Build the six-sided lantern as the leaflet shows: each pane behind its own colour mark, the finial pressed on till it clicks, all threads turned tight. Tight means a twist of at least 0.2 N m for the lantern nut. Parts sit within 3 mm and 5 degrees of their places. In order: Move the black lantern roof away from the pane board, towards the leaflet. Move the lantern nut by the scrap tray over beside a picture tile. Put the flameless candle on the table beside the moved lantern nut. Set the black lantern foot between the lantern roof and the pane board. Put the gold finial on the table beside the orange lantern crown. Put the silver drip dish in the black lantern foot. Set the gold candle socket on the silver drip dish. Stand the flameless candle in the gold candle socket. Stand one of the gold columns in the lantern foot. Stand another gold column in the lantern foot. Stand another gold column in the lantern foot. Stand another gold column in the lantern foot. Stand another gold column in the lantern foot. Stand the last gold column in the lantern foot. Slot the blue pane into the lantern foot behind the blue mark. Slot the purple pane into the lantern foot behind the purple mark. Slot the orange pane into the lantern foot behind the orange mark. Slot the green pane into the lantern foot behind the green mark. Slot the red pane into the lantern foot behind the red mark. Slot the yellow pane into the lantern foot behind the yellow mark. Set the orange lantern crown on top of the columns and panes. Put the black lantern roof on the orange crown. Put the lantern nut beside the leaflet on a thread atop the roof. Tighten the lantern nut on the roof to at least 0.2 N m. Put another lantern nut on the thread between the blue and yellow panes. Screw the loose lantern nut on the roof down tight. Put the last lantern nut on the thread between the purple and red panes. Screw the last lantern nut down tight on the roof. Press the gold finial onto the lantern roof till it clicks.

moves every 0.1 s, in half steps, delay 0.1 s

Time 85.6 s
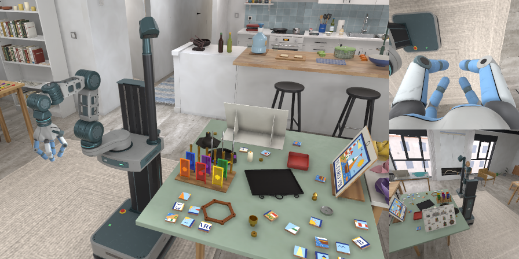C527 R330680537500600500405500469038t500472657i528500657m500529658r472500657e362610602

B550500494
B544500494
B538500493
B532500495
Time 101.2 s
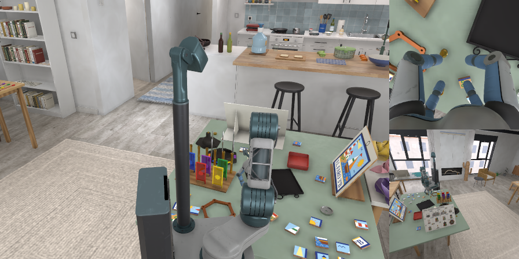C527 R573721537500600500590500457074t500453657i546500657m500546657r454500657e560613480

R607514482500496500500
R607516482
R607516482499496498500
R607516482
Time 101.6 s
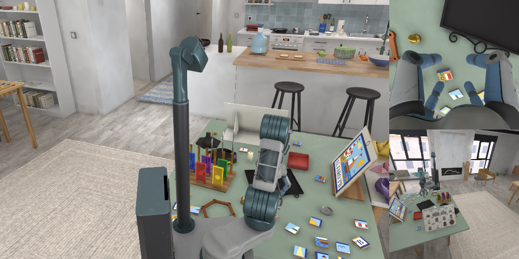C527 R596725534500600500591500459076t500452657i547500657m500547657r453500657e571617481

R607516482500496500500
R606516481502496499500
R606516481
R607516482502498499500
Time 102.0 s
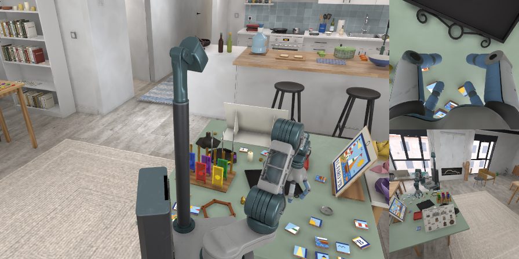C527 R619728530500600500592500462076t500452657i547500657m500547657r453500657e583622482

R607516482502496499500
R607518482499496498500
R605516483501496497500
R601516484
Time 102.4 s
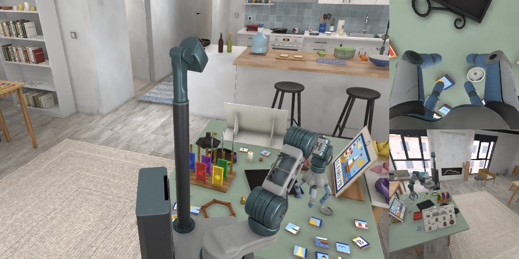C527 R642732526500600500594500465076t500452657i547500657m500547657r453500657e596631483

R594516484
R573520489
R543530495
R518526498
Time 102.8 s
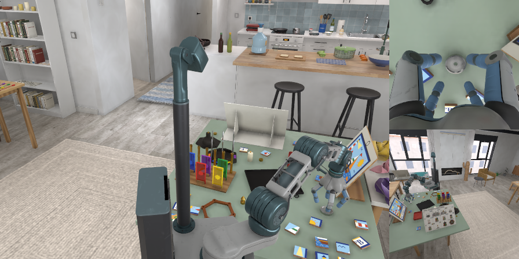C527 R658737523500600500594500465076t500452657i547500657m500547657r453500657e606642483

R504512499
R500502500
R498500501500498500500
hold
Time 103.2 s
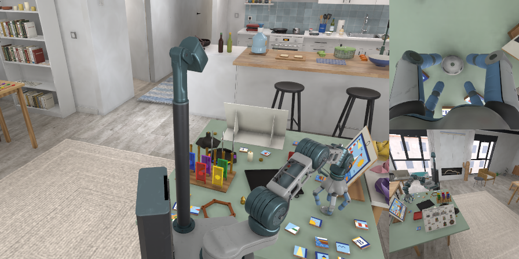C527 R658738523500600500594500465076t500452657i547500657m500547657r453500657e606643483

R500500500
R496508501
R492524503
R491534504
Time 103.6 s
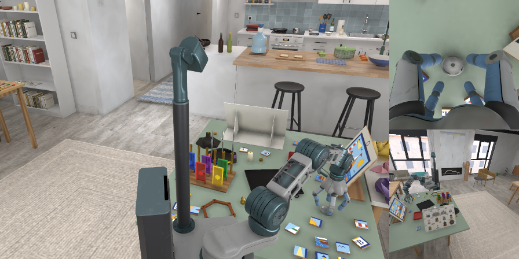C527 R657740523500600500594500465076t500452657i547500657m500547657r453500657e606643484

R495534503
R497524499
R499512498
hold
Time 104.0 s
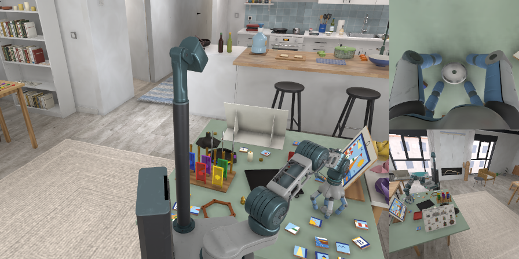C527 R657745524500600500594500465076t500452657i547500657m500547657r453500657e607645485

R502502499t500512500i489500500m500488500r512500500
hold
Rt500512500i489500500m500488500r512500500
Rt500502499i497500499m500497499r503500499
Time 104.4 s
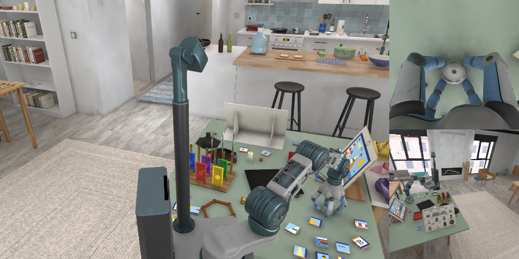C527 R657745524500600500594500465055t500463658i538500657m500538658r463500657e607645485

Rt500505498i493500498m500492497r508500497
Rt500508497i487500496m500486495r514500495
Rt500510497i486500495m500485495r515500495
hold
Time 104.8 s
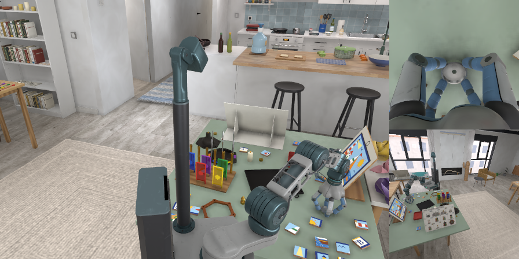C527 R657746524500600500594500465052t500464657i536500657m500536657r464500657e607645485

R499486498i487500496
R498464497
R494438485500502500500
R489422466500506500500
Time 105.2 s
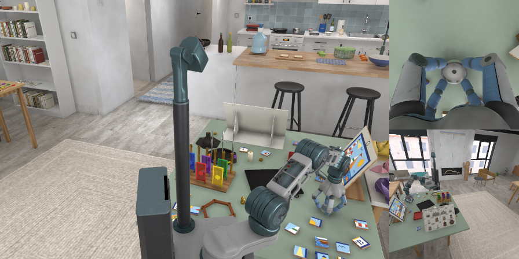C527 R656739523500600500594500465052t500465657i536500657m500536657r464500657e605641483

R482422442500510500500
R476434422500514500500e472436434
R473446412498518501500e470440428
R473450407498518501500
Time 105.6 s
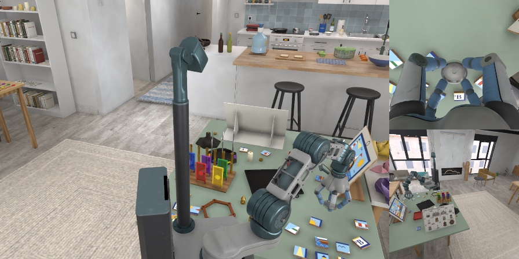C527 R652724508501600500590499456052t500465657i536500657m500536657r464500657e599627470

R471452408499518503500
R468452408499518503500
R470452407498518501500
R471452408498518501500
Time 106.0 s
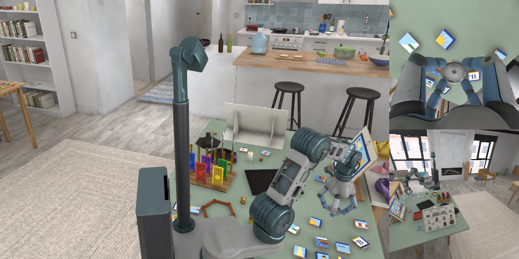C527 R645714488501600500583499445052t500465657i536500657m500536657r464500657e589616455

R471452408499520503500
R471452406499520503500
R471452406498518501500
R471452408498518501500
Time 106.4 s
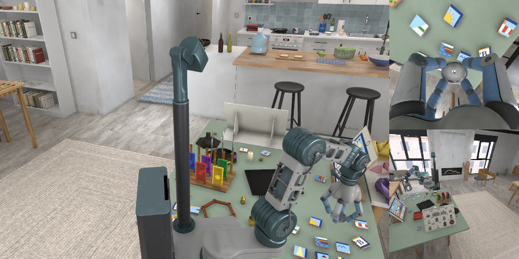C527 R639704468501600500575500434052t500465657i536500657m500536657r464500657e578611441

R469452409498516501500
R472454410499514503500
R476462422499510503500
R482478442498506501500
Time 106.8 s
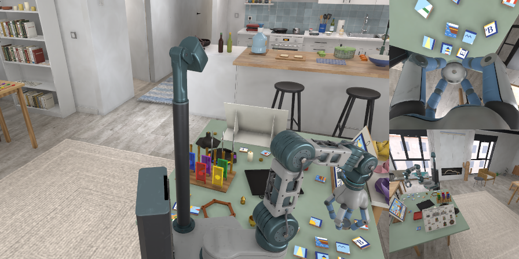C527 R633694450500600500568500427052t500465657i536500657m500536657r464500657e566609432

R489490464
R496496483
hold
hold
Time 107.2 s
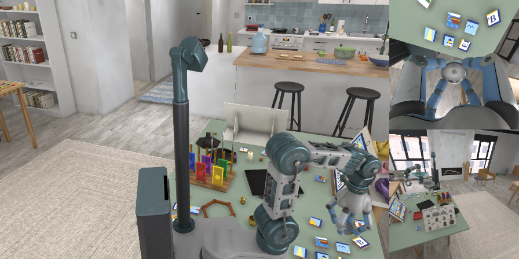C527 R632693445500600500567500426052t500465657i536500657m500536657r464500657e564609430

hold
B498500498
B494500493
B487500484
